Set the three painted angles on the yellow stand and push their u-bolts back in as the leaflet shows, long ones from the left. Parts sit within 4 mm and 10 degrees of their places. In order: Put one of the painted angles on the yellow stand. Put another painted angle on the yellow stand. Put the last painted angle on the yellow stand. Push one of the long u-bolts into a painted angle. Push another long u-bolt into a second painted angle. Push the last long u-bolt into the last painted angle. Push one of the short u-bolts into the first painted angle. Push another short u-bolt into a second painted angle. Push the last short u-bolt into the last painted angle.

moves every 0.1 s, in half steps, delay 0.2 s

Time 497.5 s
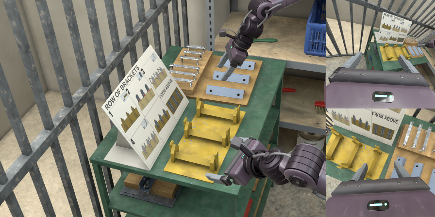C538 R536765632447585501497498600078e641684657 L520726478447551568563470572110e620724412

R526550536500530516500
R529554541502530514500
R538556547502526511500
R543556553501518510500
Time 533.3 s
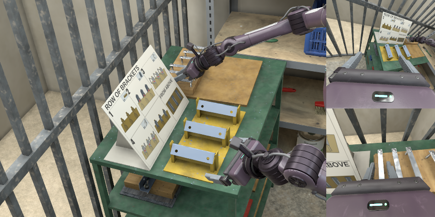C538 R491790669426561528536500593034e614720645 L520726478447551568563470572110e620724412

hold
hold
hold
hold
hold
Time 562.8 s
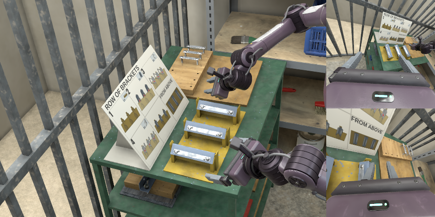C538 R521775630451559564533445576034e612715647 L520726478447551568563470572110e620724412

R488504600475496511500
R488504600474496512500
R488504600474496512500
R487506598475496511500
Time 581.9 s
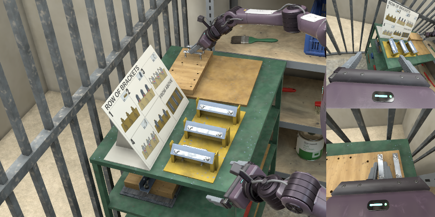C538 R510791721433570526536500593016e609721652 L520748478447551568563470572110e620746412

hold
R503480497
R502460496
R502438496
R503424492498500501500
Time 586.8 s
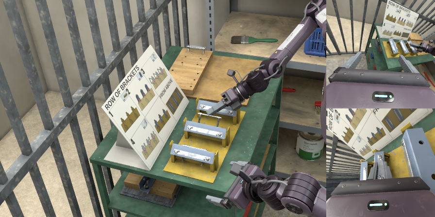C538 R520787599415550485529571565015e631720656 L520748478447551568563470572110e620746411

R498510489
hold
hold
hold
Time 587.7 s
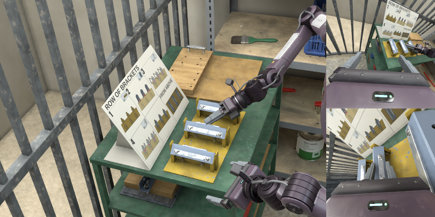C538 R518792594414550485530571564030e627726654 L520748478447551568563470572110e620746412

R512440526
R512420526501498502504
R508428543506498500500
R505450564511500498500
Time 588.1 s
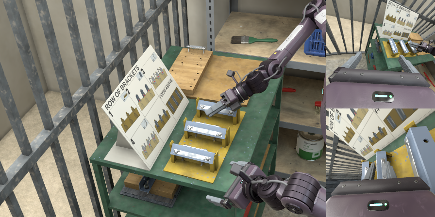C538 R519785598414549485530571564030e631720656 L520748478447551568563470572110e620746412

R500476587517500496500
R501496602520500496500
R500504611520500496500
R502504609520500496500
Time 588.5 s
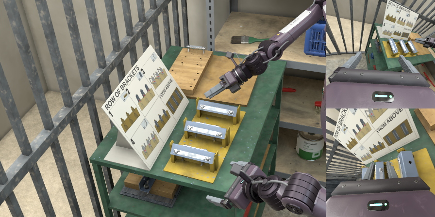C538 R520774614415552490530563571034e640709657 L520748478447551568563470572110e620746411

R502504609520500496500
R502504609521500497500
R502504607523502496500
R502502607522502495500
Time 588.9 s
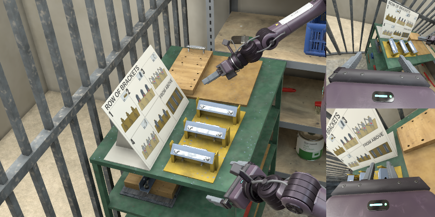C538 R520775639417556498532550580034e644704656 L520748478447551568563470572110e620746411

R500502608520500496500
R502502609520500496500
R503504608522500495500
R502502607523500496500
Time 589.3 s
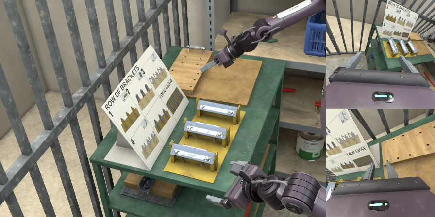C538 R520777663419558508534536587034e645703656 L520748478447551568563470572110e620746411

R502502607521502497500
R502502607520502496500
R502502607522500495500
R500502608521500497500
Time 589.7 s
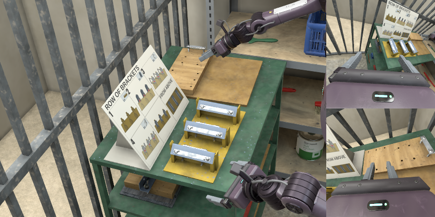C538 R520777684421559516535522591034e643705657 L520748478447551568563470572110e620746412

R502504607519502497500
R500506605516502497500e455526499
R501510599511500498500
R500510592509500498500
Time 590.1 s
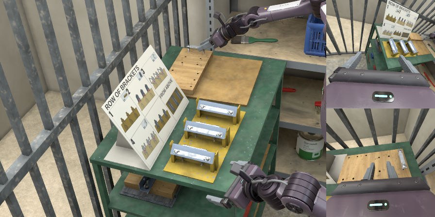C538 R520779711423558526535505593034e636711657 L520748478447551568563470572110e620746412

R502512570
R501506544
R504500520
hold
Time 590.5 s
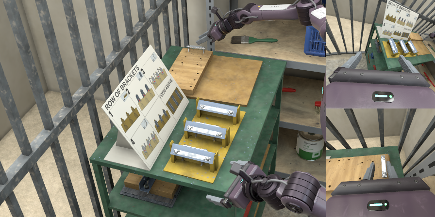C538 R520782728423558528535500594034e624717656 L520748478447551568562470572110e620745412

R503496497
hold
R500500497
R494506500
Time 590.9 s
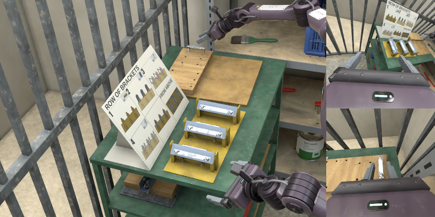C538 R520782731424558529535500594034e621718655 L520748478447551568563470572110e620745412

R490514501501500502500
R483524504
R480530507
R481526503
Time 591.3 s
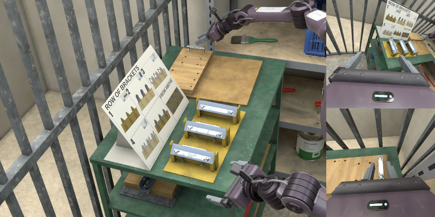C538 R518784731423557529535500594034e618719655 L520748478447551568563470572110e620745412

R492518499
R500506497
R503500497
hold
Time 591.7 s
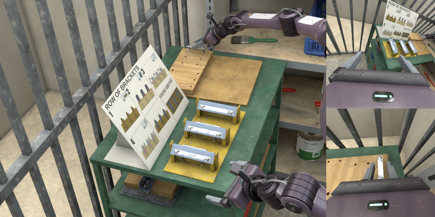C538 R514791733423557529535500594034e607724651 L520748478447551568562470572110e620745412

R502496496500502500466
hold
hold
hold
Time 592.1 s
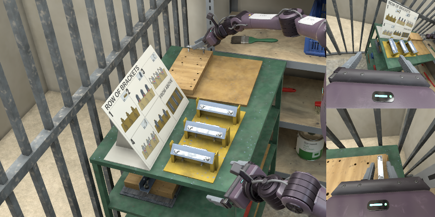C538 R515791733423557530536500593034e607724650 L520748478447551568563470572110e620745412

hold
hold
hold
hold
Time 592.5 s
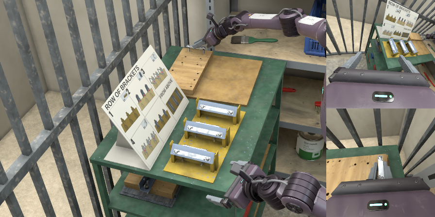C538 R515791733424557530536500593015e608724650 L520748478447551568563470572110e620745412

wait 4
R503496495
hold
hold
R503476495
R503454495
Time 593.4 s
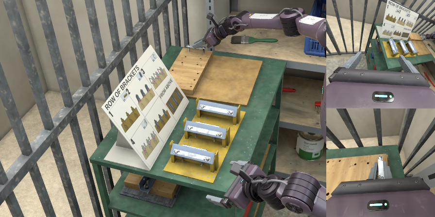C538 R515791733424557530536500593015e608724651 L520748478447551568563470572110e620745412

R503432495
R504420489
R508418469494500502500
R514428449488500505500
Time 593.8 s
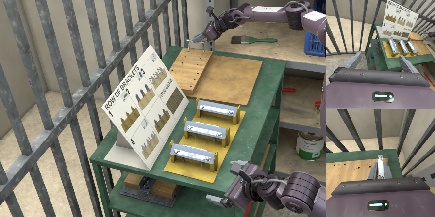C538 R515780732424557530536500593015e614720654 L520748478447551568563470572110e620746412

R520454422484500509500
R525478400479500510500
R527492390477500510500
R526498388475500511500
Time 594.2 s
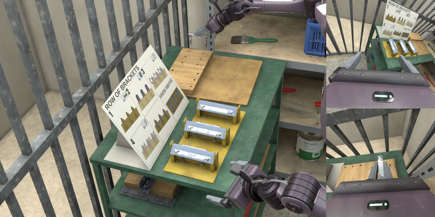C538 R518768719422557525537510592015e630711657 L520748478447551568563470572110e620745412

R526502386475500511500
R526500386475500511500
R527500387475502511500
R527500387475502511500e536480490
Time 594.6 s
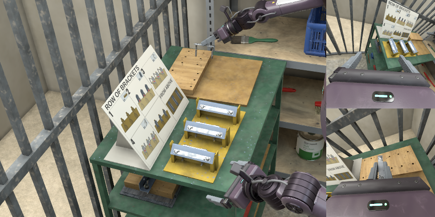C538 R524768695417554516536530588015e645703656 L520748478447551568563470572110e620745412

R526498389477500510500
R525498391477500510500
R528502389475500511500
R527498390476500512500
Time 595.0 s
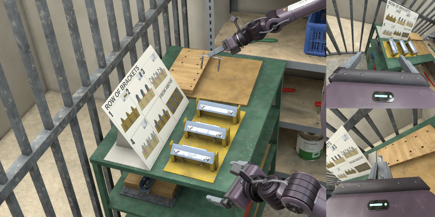C538 R528768674414550508535546582015e654697654 L520748478447551568563470572110e619746411

R527500393478502511500
R524508395478502508500
R518530413482500507500
R512550437487500506500
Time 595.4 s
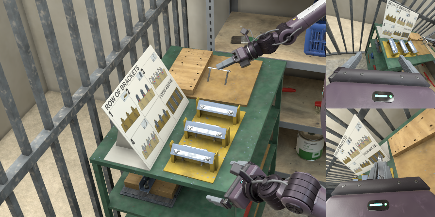C538 R535769647410544500531564570015e658693652 L520748478447551568563470572110e619746411

R507554465493500504500
R503544485
R500522494
R503506497
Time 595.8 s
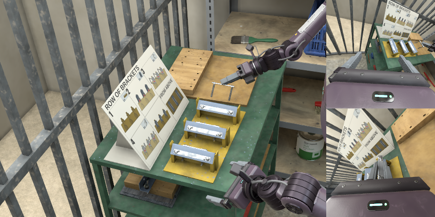C538 R537779635409540497529571564015e653697654 L520748478447551568563470572110e619746411

hold
hold
hold
hold
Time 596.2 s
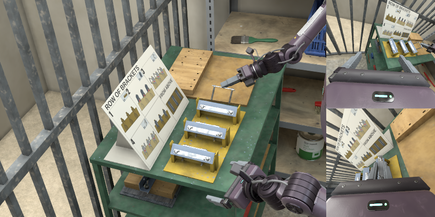C538 R537781635409540497529571565015e651699655 L520748478447551568563470572110e619746411

R500498503
R500498503
hold
hold
R496506493
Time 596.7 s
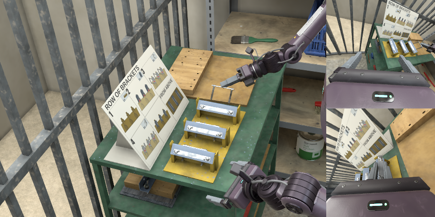C538 R536781635409540497529571565015e651699655 L520748478447551568563470572110e619746411

R493514485
R492522478
R489526472
R487532466
